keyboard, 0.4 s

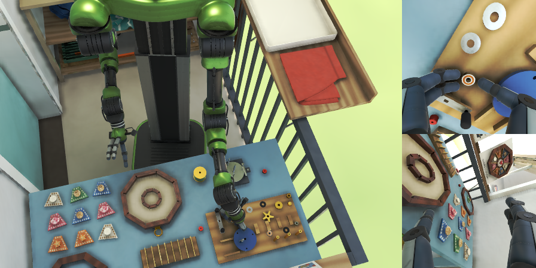R -304 1521 634, 6 15 -99, -26 -95 -16, 126, tips 0 -75 146, 12 74 147, -12 74 147. L 188 1665 414, 0 100 0, 72 0 -69, 28, tips 0 23 129, 12 -22 130, -12 -22 130. Base. Camera 1674, 3 89 45, 100 -3 0

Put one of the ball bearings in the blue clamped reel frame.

L> x15 thumb 0 -6 0 index 0 6 0 middle 0 6 0
